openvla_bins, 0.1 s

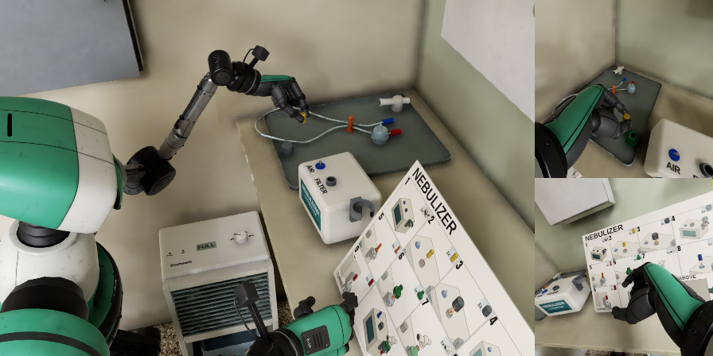R 100 199 888, 17 -15 97, 96 -18 -20, 28, tips 15 17 125, 15 76 125, 6 44 74, -10 40 66, -21 39 60. L 80 -146 1258, 60 78 19, -53 56 -64, 1, tips 16 -35 124, 16 -58 126, 6 -45 63, -10 -43 56, -22 -42 51. Base. Camera 867, -7 -77 -64

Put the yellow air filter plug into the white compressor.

128 128 128 128 128 128 76 128 128 128 128 128 128 128 128 128 128 128 128 128 128 128 132 137 112 128 135 134 0 128 128 128 128 128 128 128 128 128 128 128 128 128 128 128 128 128 128
